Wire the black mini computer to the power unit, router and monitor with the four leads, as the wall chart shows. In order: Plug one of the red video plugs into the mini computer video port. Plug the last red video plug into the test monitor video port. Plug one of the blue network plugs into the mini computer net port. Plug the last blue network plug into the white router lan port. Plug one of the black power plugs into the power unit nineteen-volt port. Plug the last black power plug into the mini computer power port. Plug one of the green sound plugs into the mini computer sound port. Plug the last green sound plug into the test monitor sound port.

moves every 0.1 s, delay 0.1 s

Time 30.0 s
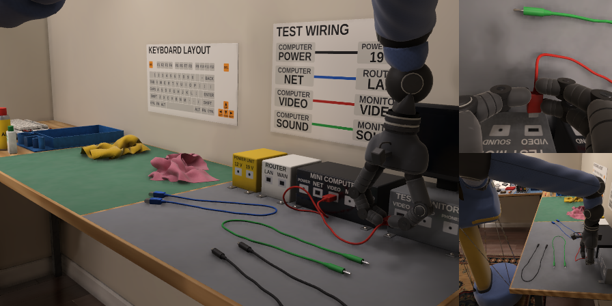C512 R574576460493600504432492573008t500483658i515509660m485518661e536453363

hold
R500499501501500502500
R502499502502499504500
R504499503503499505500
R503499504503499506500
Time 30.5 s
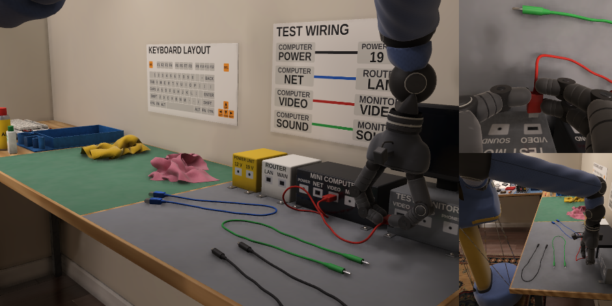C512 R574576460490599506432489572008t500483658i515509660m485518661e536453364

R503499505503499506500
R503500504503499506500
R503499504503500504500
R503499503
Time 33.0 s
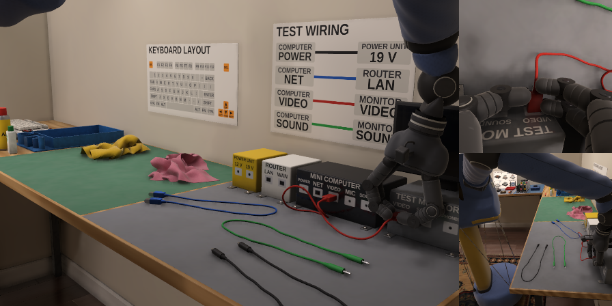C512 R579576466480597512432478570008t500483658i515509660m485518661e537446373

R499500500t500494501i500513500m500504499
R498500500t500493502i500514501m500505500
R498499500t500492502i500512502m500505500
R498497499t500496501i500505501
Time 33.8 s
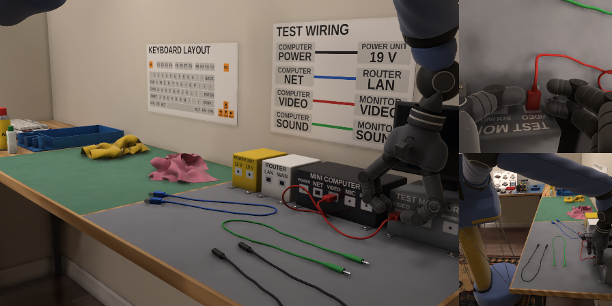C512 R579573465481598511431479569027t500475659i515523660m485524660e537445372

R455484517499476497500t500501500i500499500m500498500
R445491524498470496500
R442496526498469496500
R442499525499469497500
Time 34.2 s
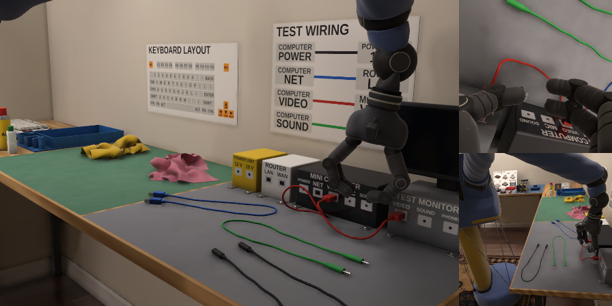C512 R561567473483599502411484542025t500476659i515523660m485523660e535435379

R443499525500469497500
R442499524500469496500
R441499525501469496500
R441499526502469497500
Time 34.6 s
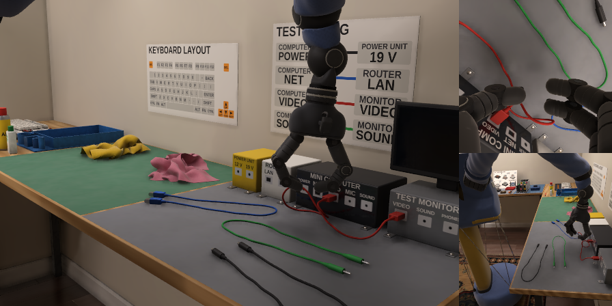C512 R538567484490599495400490500024t500476659i515522660m485523660e532423395

R441500526502469497500
R442500525503469497500
R442500525503469497500
R442500525503469498500
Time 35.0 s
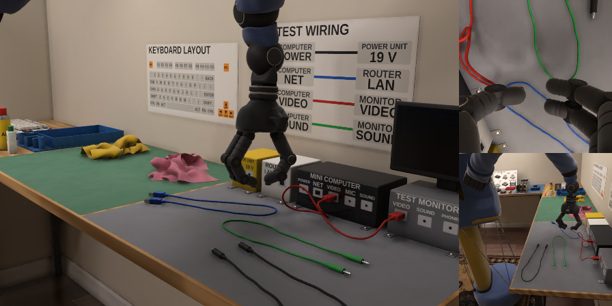C512 R515567495498600494410496456024t500476659i515522660m485523660e528414413

R442500525504469498500e496501530
R443501524504469499500e504513523
R444503523504470499500e505517524
R445504524504470499500e497508531
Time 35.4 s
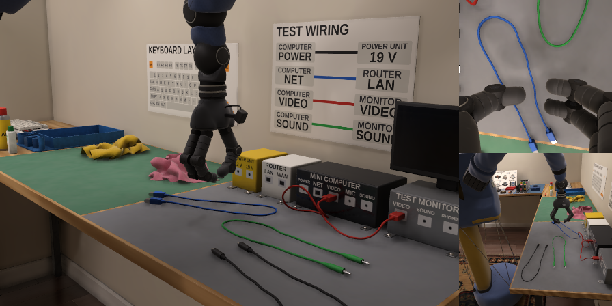C512 R491567506503600499439501421024t500476659i515522660m485523660e525412430

R445505524505470500500e499513530
R450505522505473500500e499513526
R456505519504476500500e496508525
R467504514503482501500
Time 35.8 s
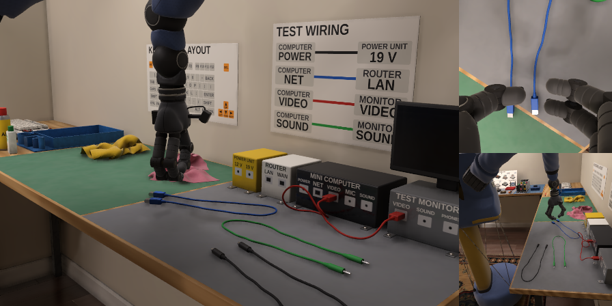C512 R470569516504600506477506403024t500476659i515522660m485523660e523417446

R477502509502488501500
R488501504
R496500502501498501500
hold
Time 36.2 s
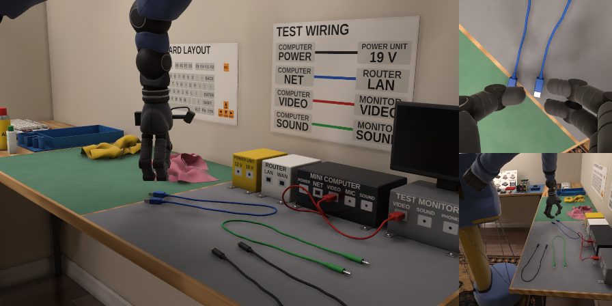C512 R462570520502600508491508401024t500476659i515522660m485523660e520417454

hold
hold
hold
R498511498
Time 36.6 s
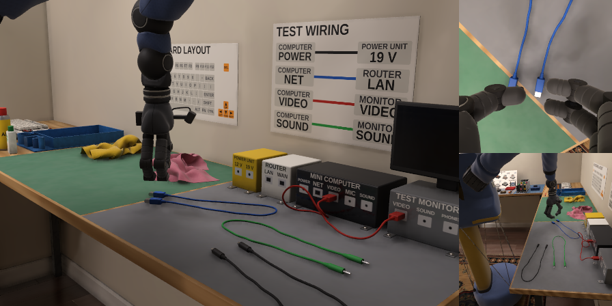C512 R462570520501600509492509401024t500476659i515522660m485523660e521418453

R498522497499499499500
R499530497499498499500
R499531497
R498525497
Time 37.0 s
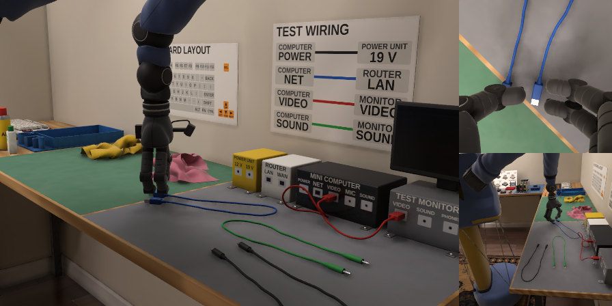C512 R462579519502600507494508400024t500476659i515522660m485523660e521422458

R498515499t500503500i500498500m500497500
R498508498t500503498i500497499m500497499
R499503497t500502500i500498500m500498500
R499502497t500503498i500497499m500497499
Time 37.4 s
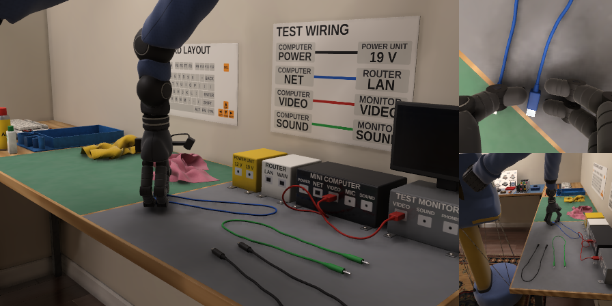C512 R462585519502600508494508401020t500478658i515520660m485520660e522427462

R499502498t500507496i500494497m500494497
Rt500500501i500501500m500501500
Rt500501502i500498501m500498501
Rt500502503i500497502m500497502
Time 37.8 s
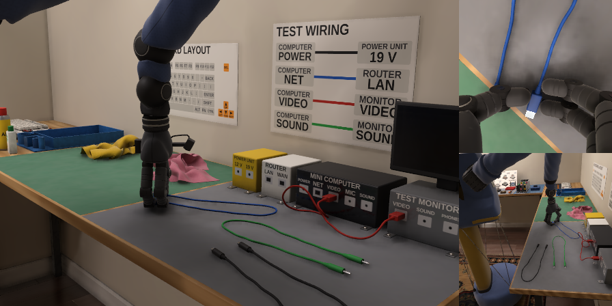C512 R462585518502600508494508401014t500481657i515518659m485518659e522427462

Rt500504501
Rt500504500i500495500m500495500
Rt500499500i500495500m500500499
Rt500499499i500494499m500501499
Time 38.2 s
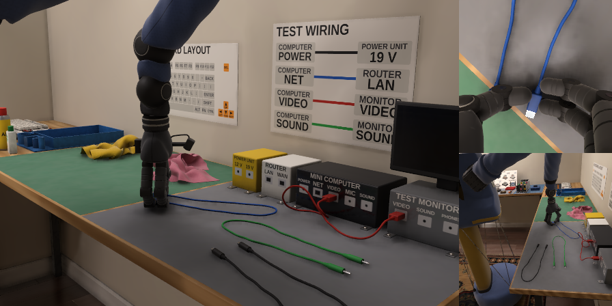C512 R462585518502600508494508401009t500483659i515515661m485515661e522427462

Rt500502498i500498498m500497499
Rt500508495i500495496m500493497
Rt500513493i500492495m500489495
Rt500513493i500491495m500489495
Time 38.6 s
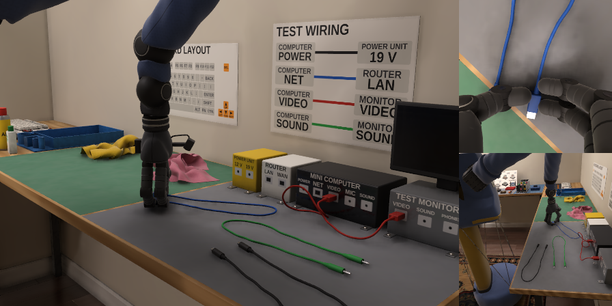C512 R462585518502600508494508401007t500484658i515512660m485515660e522427462

Ri500491495
hold
Rt500513493m500488494
Ri500490495
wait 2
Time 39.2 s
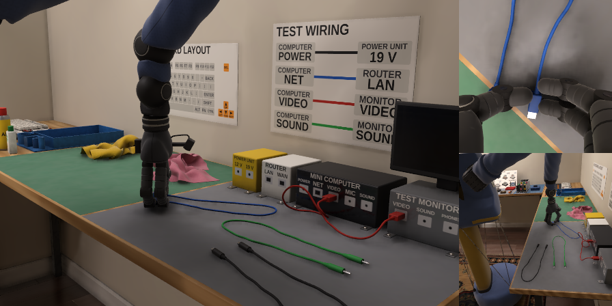C512 R462585518502600508494508401006t500485658i515512660m485515660e522427462

hold
R499501499
R499501498
hold
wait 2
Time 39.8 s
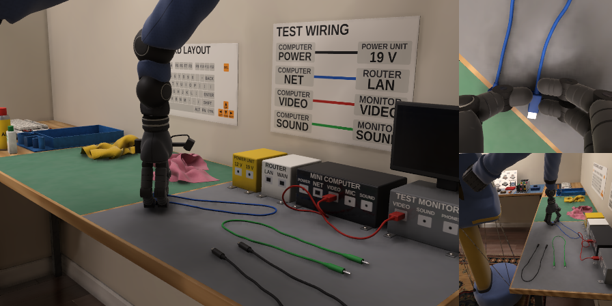C512 R462585518502600508494508401006t500485658i515511659m485515660e522427462

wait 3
R499498500t500515491i500489494m500486493
R499494500t500518488i500486492m500483491e503496490
R499489500t500519488m500482491
R502484499500502500500i500485491
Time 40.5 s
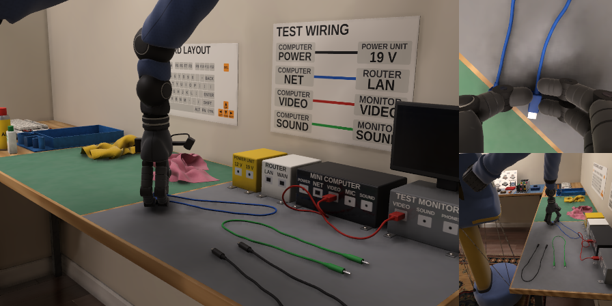C512 R462584518502600508494508401006t500485658i515511659m485515660e522427461

R512477497500512500500m500482490
R523474493500524500500
R533477491500531500500
R538483490500533500500e513495457
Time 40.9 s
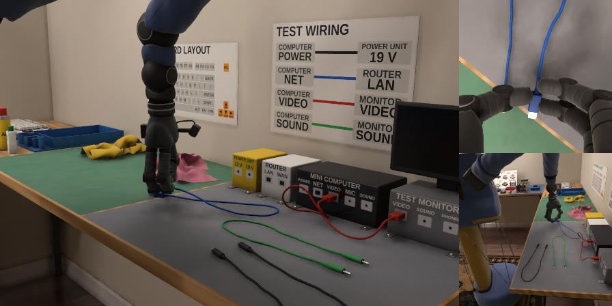C512 R467575516503600507477508403006t500485658i515511659m485515660e524421452

R540487490500534499500e513499459
R540490490500534499500
R541493490500533499500
R541494490500533499500
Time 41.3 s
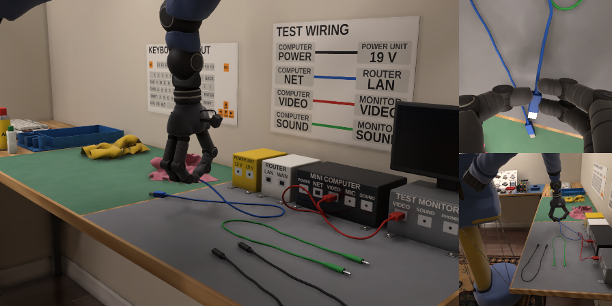C512 R484569512506600506434508426006t500485658i515511659m485515660e528421435

R542495490500533499500
R542496489499533499500e508507472
R542497489499533499500e508508474
R542497489499533498500e507507476
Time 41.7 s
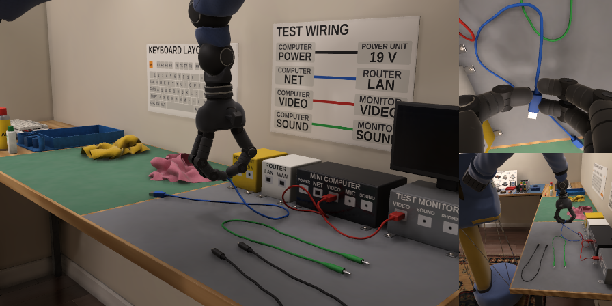C512 R502567507508600502407508465006t500485658i515511659m485515660e532424422

R542496490500533498500
R541496490500533499500
R542496489499533499500
R542497490499533499500
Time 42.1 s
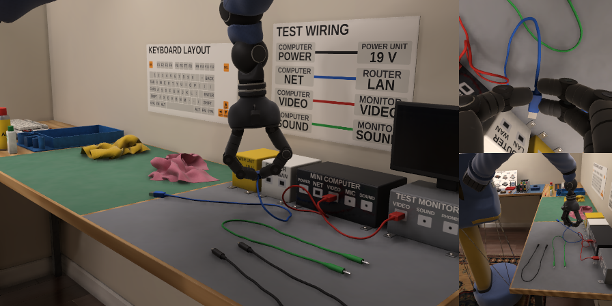C512 R520565502508600498401509512006t500485658i515511659m485515660e535427412

R541501491500533498500
R537509491500531498500e506514491
R527519493499523499500e506515499
R514526497499514499500e505513506
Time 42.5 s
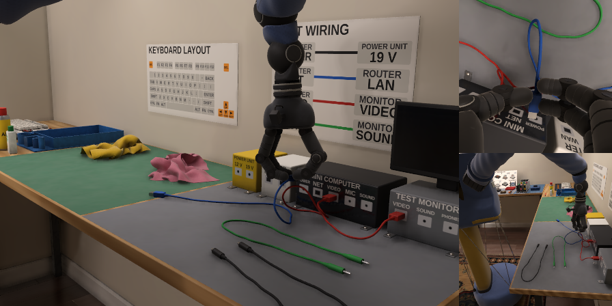C512 R537566498507600493418510557006t500485658i515511659m485515660e536432407

R505523500500506499500e504511506
R500516501
R499508500
hold
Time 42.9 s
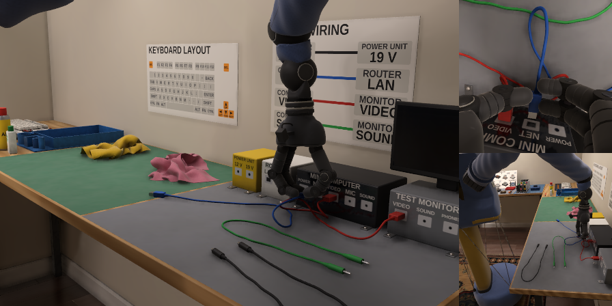C512 R541575497506599492426510567006t500485658i515511659m485515660e538437410

hold
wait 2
R499500500
R501499502501500500500
R502499503502501501500
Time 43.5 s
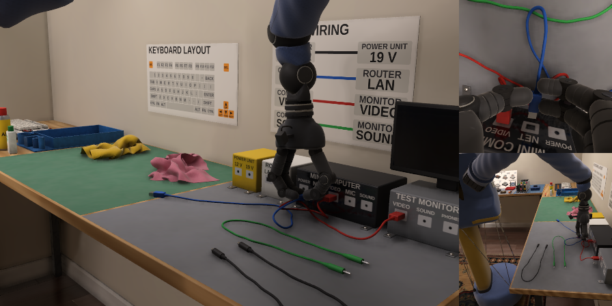C512 R541576497507599492426510566006t500485658i515511659m485515660e538437410

R503499504502501501500
R503499504
R503499504
R503500504500500500500
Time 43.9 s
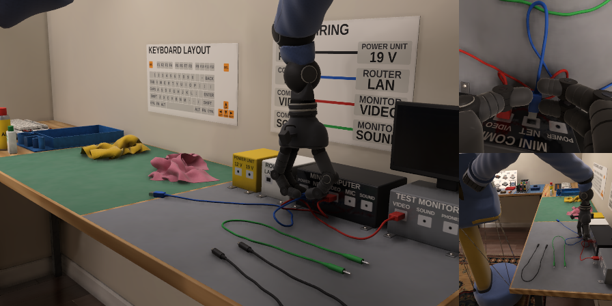C512 R543575499505600494426508567006t500485658i515511659m485515660e539437409

R503500504
R503500503
R503500503
R504500504501500500500
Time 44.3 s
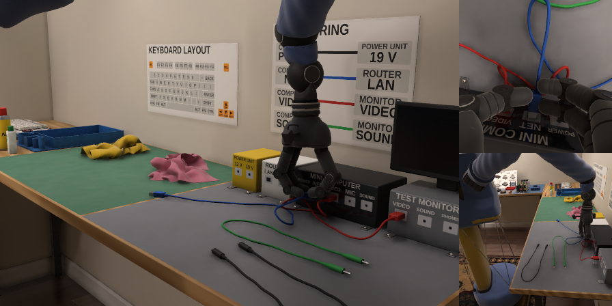C512 R545576500505600494426508567006t500485658i515511659m485515661e538437411

R505500505
R507500507
R508500508
R510500510
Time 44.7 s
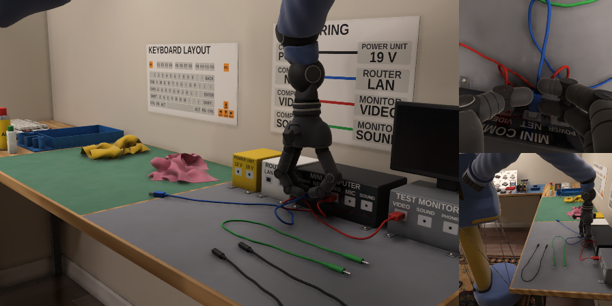C512 R545575501505600494426507567006t500485658i515511660m485515661e538437411

R500501500500500500500
hold
hold
R497500498
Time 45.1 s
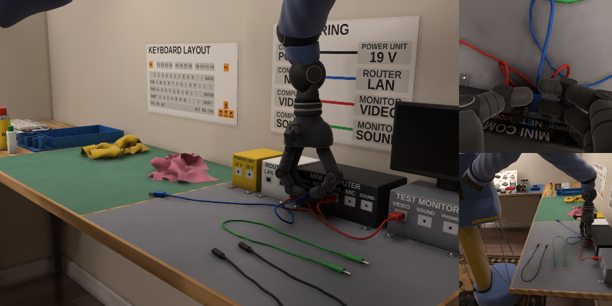C512 R546576501505600494427508567006t500485658i515511660m485515661e538437412

hold
hold
Rt500520487i500484491m500481490
R499500499t500520486m500480489
R501500501i500484490
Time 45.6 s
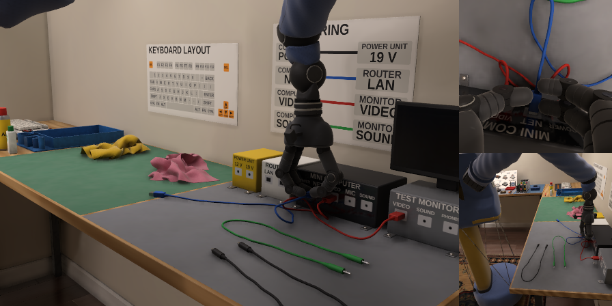C512 R546575501505600494426507567006t500485659i515511660m485515661e538437411

R502500502t500521486
R504500504
R505500505501500499500
R507500507
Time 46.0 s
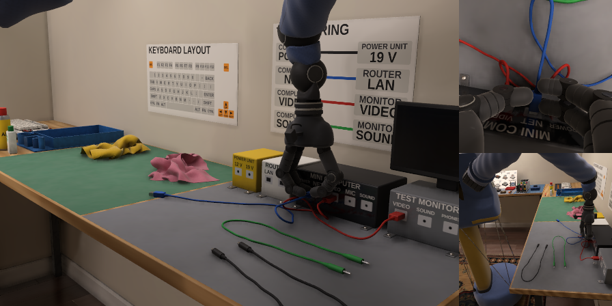C512 R546575501504600494426507567005t500485659i515511660m485515661e538437412

R508500508
R509500509
R509500509
R509500509
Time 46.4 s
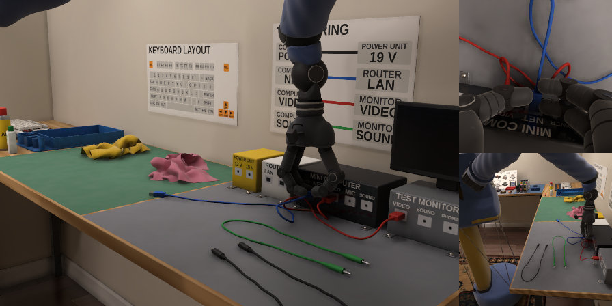C512 R547575502505600494426507567006t500485659i515512660m485515661e538437413

R499501500500500500500
hold
hold
hold
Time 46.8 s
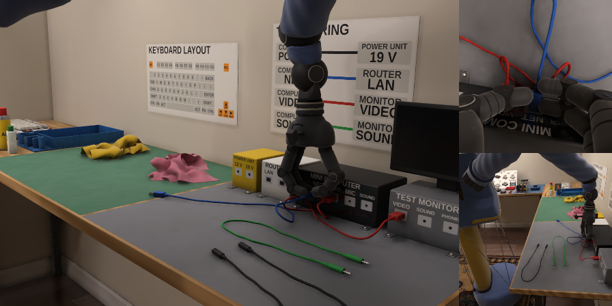C512 R547575502505600494427507567006t500485659i515512660m485515661e538437413

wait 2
R500501501t500520486i500483490
R501501501t500514490i500489493m500486492
Rt500503496i500500497m500496496
R500501500t500494500i500507500m500504499
Rt500493500i500508500m500505499
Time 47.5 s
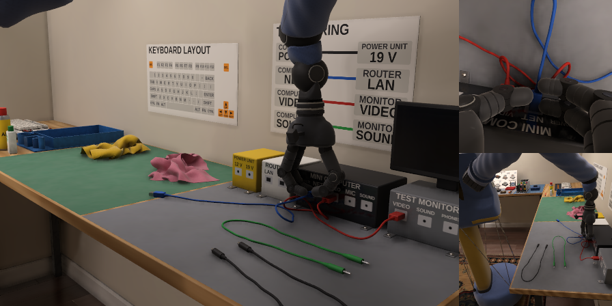C512 R547575502505600494427507568006t500485658i515512660m485516661e538437413

R499500500t500492502i500508502m500504500
R498499499t500493502i500504501
R497497498t500494502i500501500
R496491498
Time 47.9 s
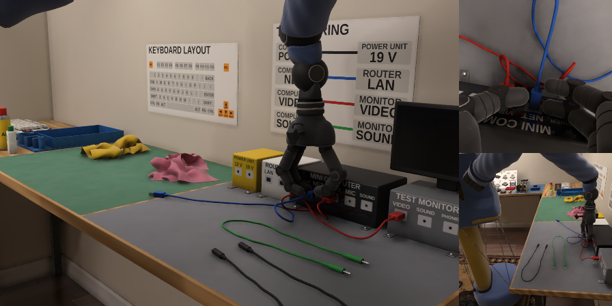C512 R547575503505600494426508567019t500479658i515520660m485520660e538436413

R492485499501498500500
R479482504501487500500t500502500
R465483508500475500500t500501500i500502500m500502500
R457488513500469500500
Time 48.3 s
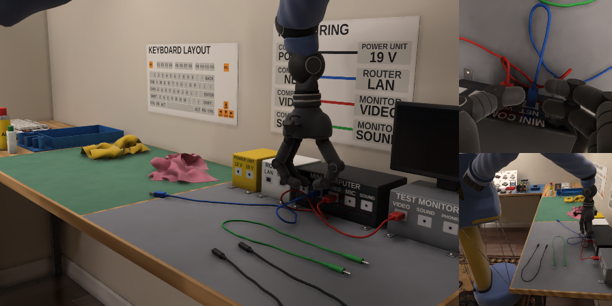C512 R543570503505600495422507562022t500475659i515520660m485520660e537434411

R455496515500468501500e494488515
R455500515501467502500e494491516
R454501515501467502500e494491517
R454500515500467502500e493490520
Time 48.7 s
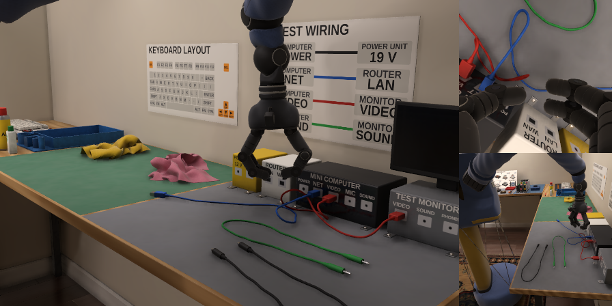C512 R526567509506600498402506520023t500476659i515522660m485522660e534427418

R454500515500467501500
R454499516500467501500
R453499516500467502500
R454500515500467502500
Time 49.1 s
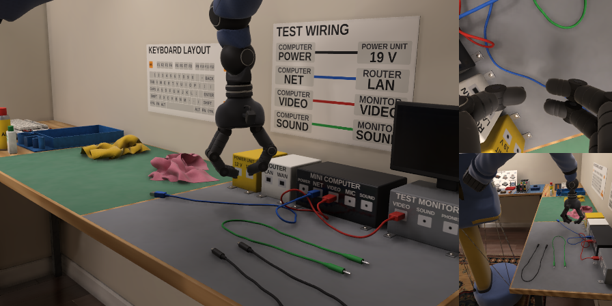C512 R507567516505600500404505472023t500476659i515522660m485522660e530422429

R455501515500467502500e489492525
R454501515500467502500e488493528
R454503515500468502500e486492530
R454504516500467501500e490502530
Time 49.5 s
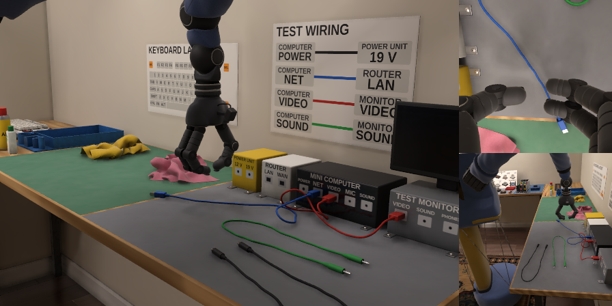C512 R488567523502600501428502431023t500476659i515522660m485522660e525418443

R456506515499468501500e494511528
R459506513499470501500e492508528
R465506511500475501500
R474504508500482501500
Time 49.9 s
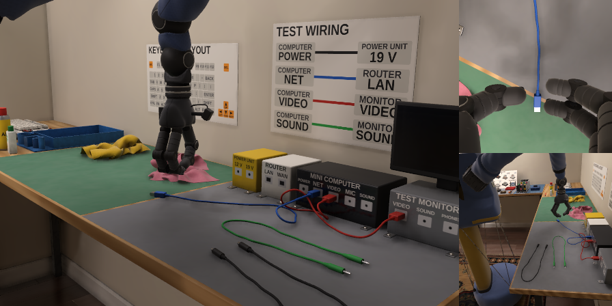C512 R470569530500600500467500406023t500476659i515522660m485522660e520420458

R482503505500488501500e498506509
R490501503500494500500e504508501
Re504505497
hold
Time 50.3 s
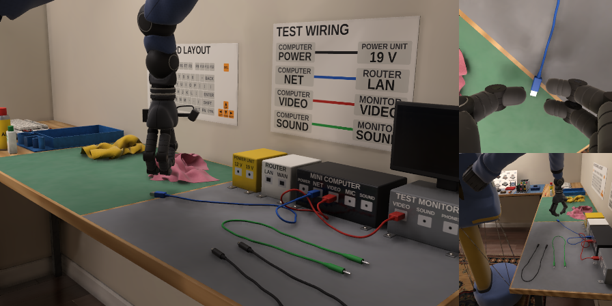C512 R463570533500600500486500401023t500476659i515522660m485522660e518421465

R499501499
R499503499
R499511498500503500500
R499521497500505500500
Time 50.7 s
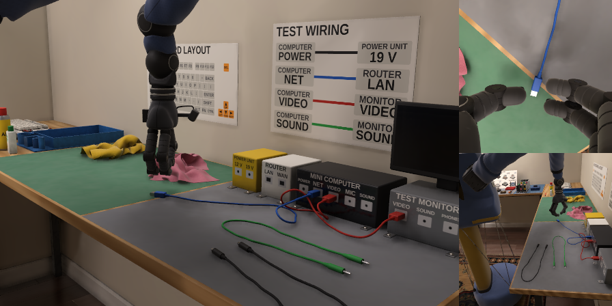C512 R463571533500600500486500401023t500476659i515522660m485522660e518422465

R499529497500505500500
R499530498500504500500t500501500
R499524498t500504498i500498499m500498499
R499517498t500501500i500500501m500499500
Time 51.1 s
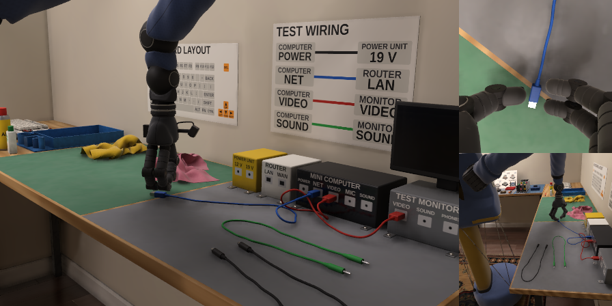C512 R463581532500600500479500402023t500476659i515522660m485522660e519428469

R499508499t500503498i500497499m500497499
Rt500506497i500495498m500495498
Rt500499500i500499500m500499500
Rt500501502i500498501m500497501
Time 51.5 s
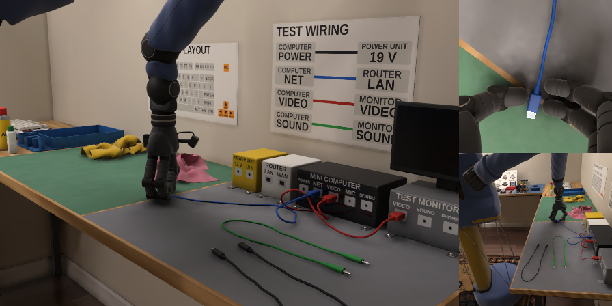C512 R463586532500600500479500402016t500481657i515519659m485519659e519431471

Rt500502502i500497501m500497501
Ri500496501m500496501
Rt500504500i500495500m500495500
Rt500499500i500495500m500501500
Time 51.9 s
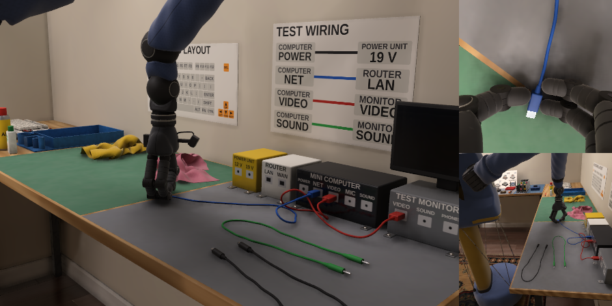C512 R463585532500600500479500402011t500483658i515516660m485516660e519431471

Ri500495500m500501500
Rt500502498i500498498m500497498
Rt500508496i500495497m500492497
Rt500513494i500492495m500488495
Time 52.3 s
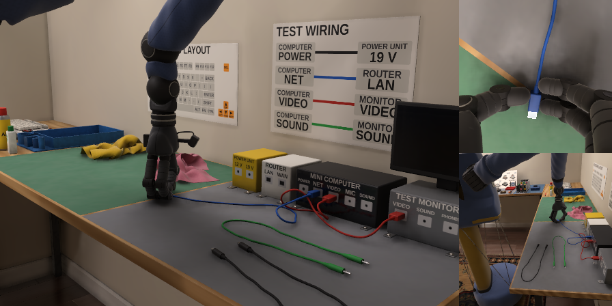C512 R463585532500600500479500402010t500482658i515513660m485516660e519431471

Rt500513494i500491495m500489495
Rt500513493i500491495m500488495
Rm500488494
Ri500490495
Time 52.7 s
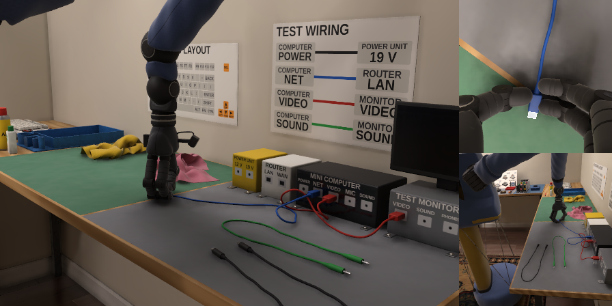C512 R463585532500600500479500402007t500484658i515512659m485515660e519431471

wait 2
R499498499t500518488i500486492m500483491
R499494499t500520487i500485491m500482490
R499490500i500485491m500481490
R500487500500502500500i500485491e503492488
